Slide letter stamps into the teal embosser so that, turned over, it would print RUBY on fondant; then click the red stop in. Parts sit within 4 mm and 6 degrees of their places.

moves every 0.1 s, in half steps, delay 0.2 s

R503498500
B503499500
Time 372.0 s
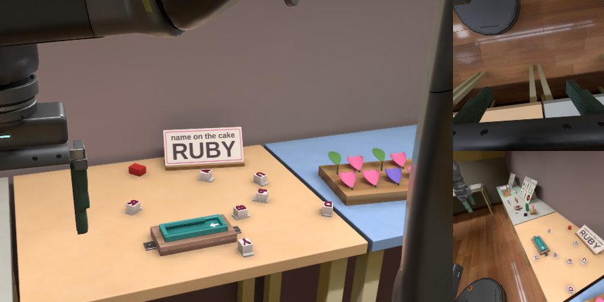C524 R450576366500600500405500470110e528490324

B510496500
B521491500
B531487500
B541484500
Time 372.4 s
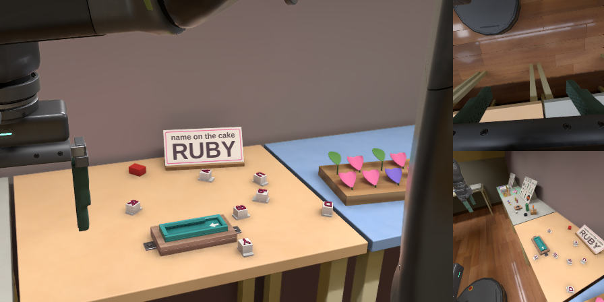C524 R450576367500600500405500470110e528490326

B548481500
B554478500
B558476500
B561475500
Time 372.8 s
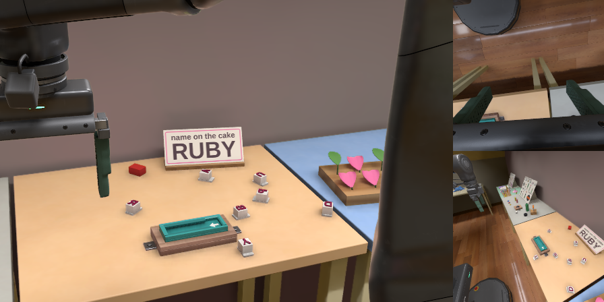C524 R452576388500600500405500470110e530490343

B562475500
B561475500
B558477500
B553479500
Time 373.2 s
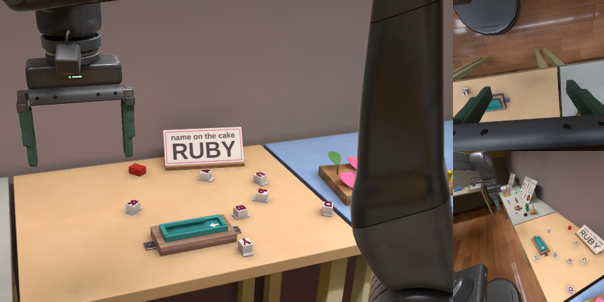C524 R454576417500600500405500470110e532490371

B547481499
B539484500
B530488500
B520492500
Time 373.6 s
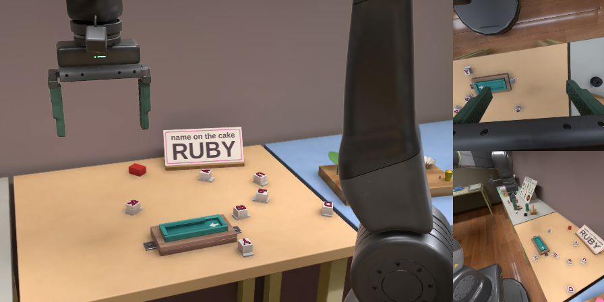C524 R456576441500600500405500470110e534490396

B510496500
hold
hold
hold
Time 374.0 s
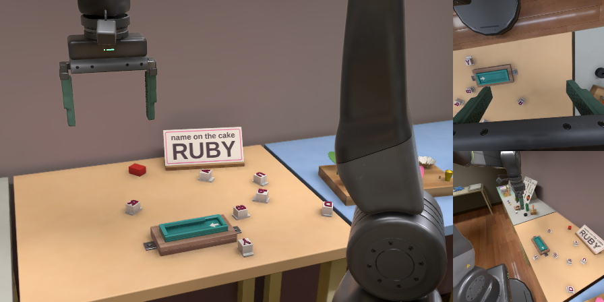C524 R457576449500600500405500470110e535490407

hold
hold
hold
R521516506500512500460
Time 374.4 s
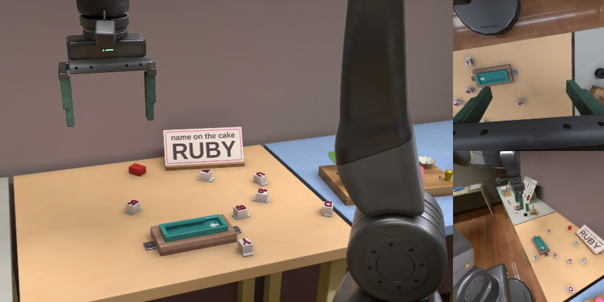C524 R457576449500600500405500470110e534490407

R538532510500524500460
R549542513500532500460
R550544514500534500500
R552544515500538500500
R553544514500538500460
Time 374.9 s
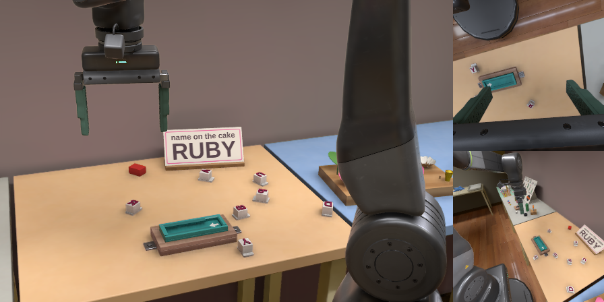C524 R463582450500600500401500484110e537489407

R553546514502538501461
R550546514502538501500
R550546514500538500500
R550546514500538500500
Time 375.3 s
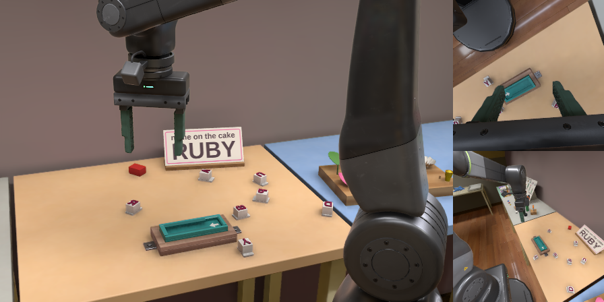C524 R474592454500600500401500513070e540489407

R550546514500538500500
R550544514500538500500
R550546514500538500500
R549546515501538498500
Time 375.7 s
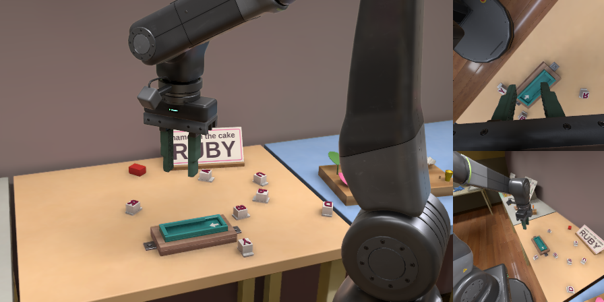C524 R483601456500600500407500537035e541489408

R549546515501538498500
R549546513500538500500
R549548513500538500500
R549548513500538500500
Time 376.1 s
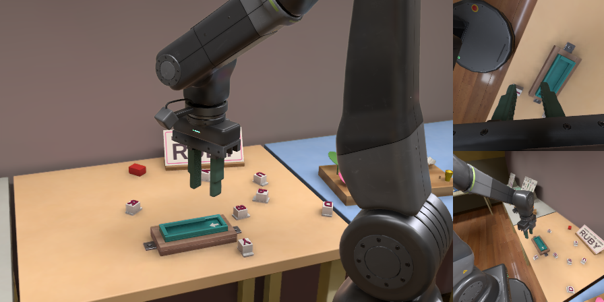C524 R495612460500600500424500565035e539489411

R547548514500538500500
R546548513500536500500
R540548511501532498500
R534542509501526498500
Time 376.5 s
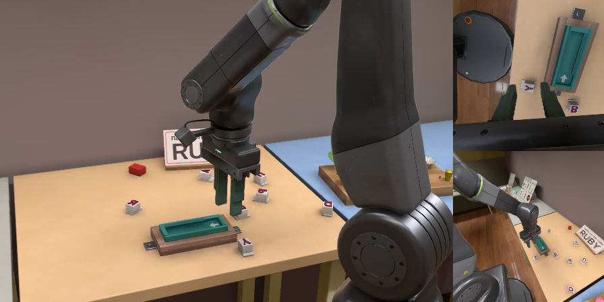C524 R505623463500600500445500584035e536491417

R519524505502516501500
R507508501
hold
hold
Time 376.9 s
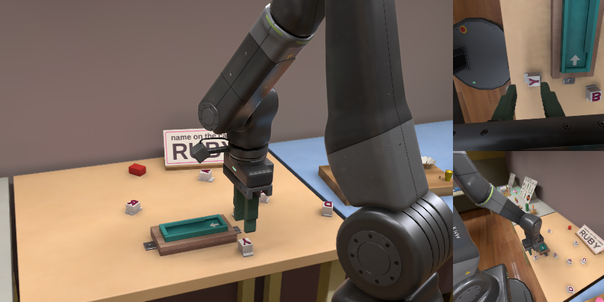C524 R511631465500600500462500592035e532493423

R504516508
R506532515
R503544515
R503546510
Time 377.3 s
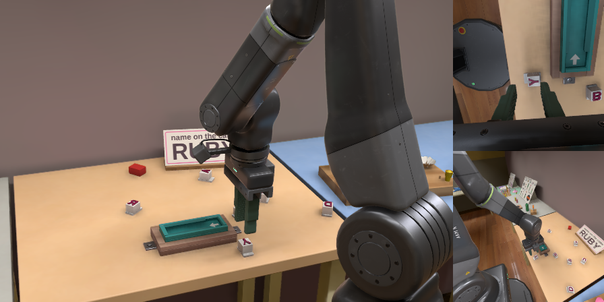C524 R512633465499600500463500593035e531494425

R502540504
R503528500
R501514498
hold
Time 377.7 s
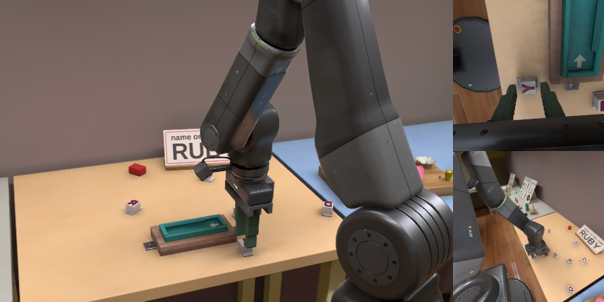C524 R512642468500600500463500593035e524498434

hold
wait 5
R501498498500500500465
hold
R501500498
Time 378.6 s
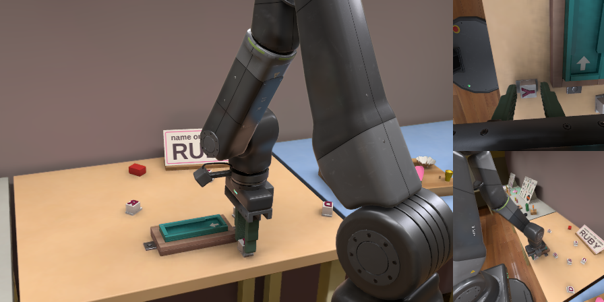C524 R512644468500600500463500593035e522500435

hold
hold
hold
hold
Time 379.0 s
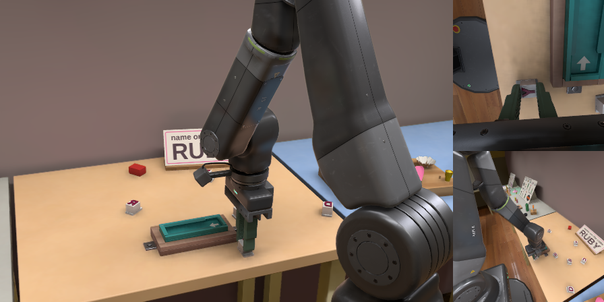C524 R512644468500600500463500593022e522499435

hold
R499474502500490500500
R492448507500476500500
R482438516500468500500
R472444526500462500500
R459456539500460500500
R451472546500460500500
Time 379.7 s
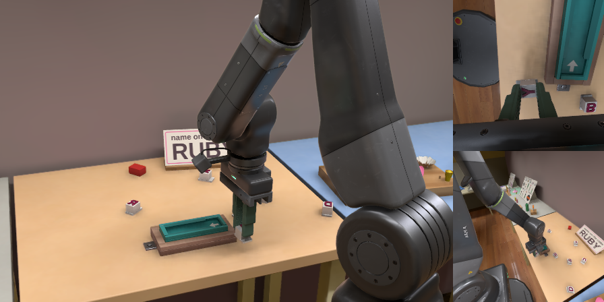C524 R510635470500600500449500586022e528496429

R454494543500462500500
R462508536500458500500
R478510521500442500500
R494502508502424501500
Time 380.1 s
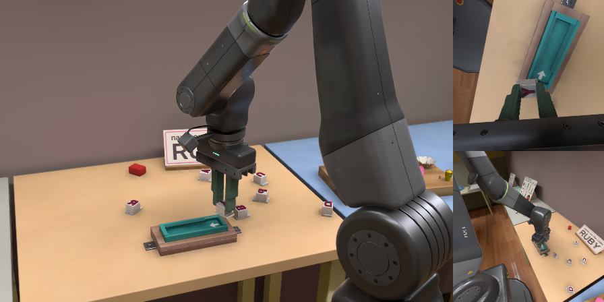C524 R501629478500600500426500568022e527496430

R501498498502408501500
R502498497500398500500
R501500498500394500500
R503500500500394500500
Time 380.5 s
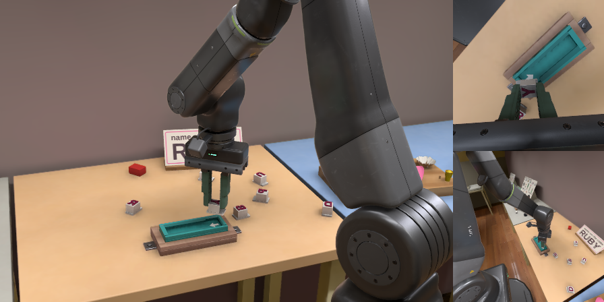C524 R498631481500600500402500520022e524498432

R503498500500392500500
R501498498500392500500
R501498498500394500500
R501500498500394500500
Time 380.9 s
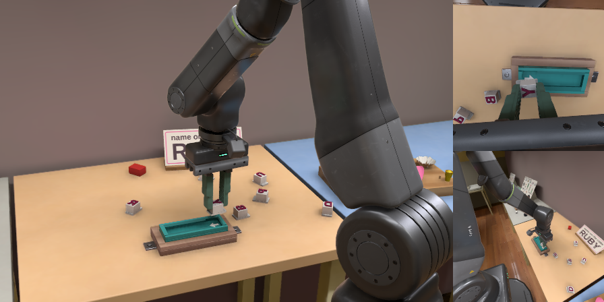C524 R498631481500600500412500453022e524498432

R501500498500392500500
R500498500500394500500
R503498500502408501500
R503498500502426501500
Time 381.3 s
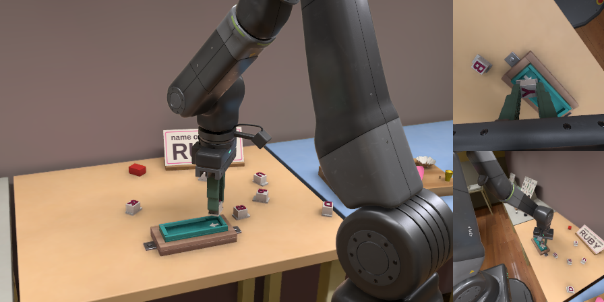C524 R498631481500600500482500402022e524498432

R501498498500456500500
hold
R501500498
hold
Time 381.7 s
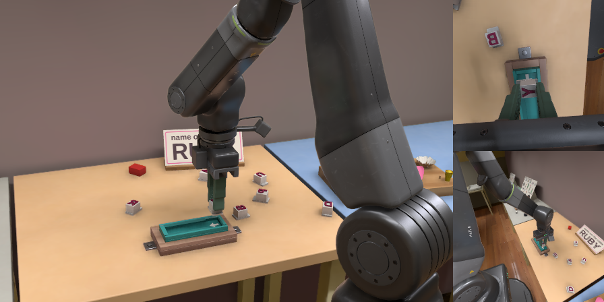C524 R498630481500600500535500406022e524498432

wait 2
R500510500
R500520500
R501524498500498500500
R501524498
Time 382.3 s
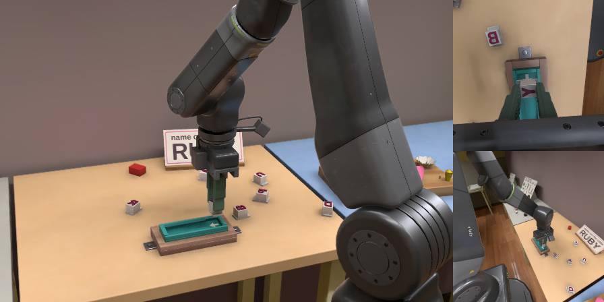C524 R498631481500600500536500407022e523498433

R501524498
R501520498
R500512497
R497502498
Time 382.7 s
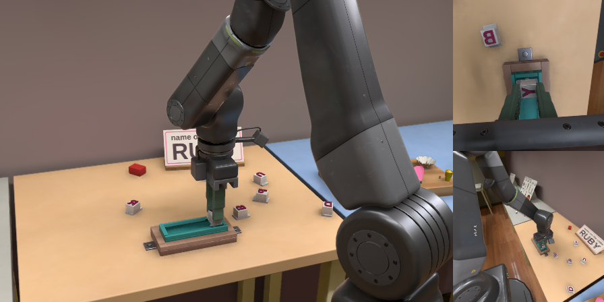C524 R497637481500600500537500407022e520501436

R488500493
R477500490
R467500487
R460500483
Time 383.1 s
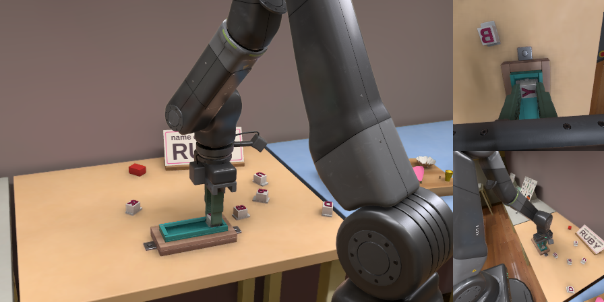C524 R497638481500600500537500407022e519501436

R455500480
R455500480
R455500483
R457500484
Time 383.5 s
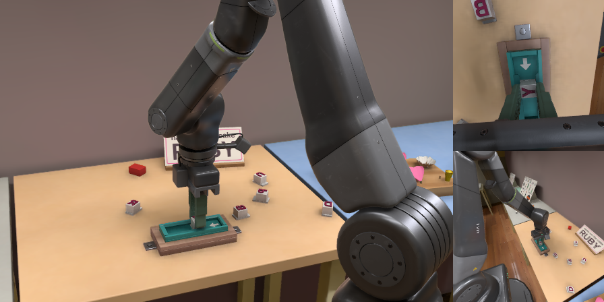C524 R488638477500600500537500407022e515502434

R467500487
R477500490
R489500494
hold
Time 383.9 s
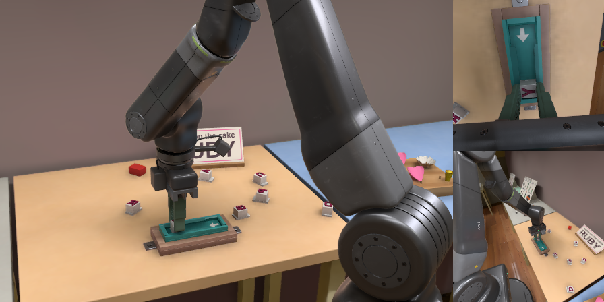C524 R479638474500600500537500407022e511503432

R501500498
hold
R503500500500500500527
hold
hold
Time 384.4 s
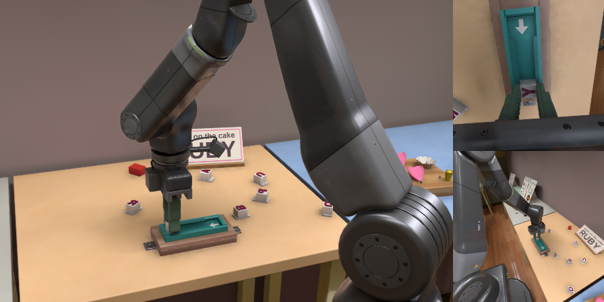C524 R477638473500600500537500407022e510504432

hold
hold
hold
hold
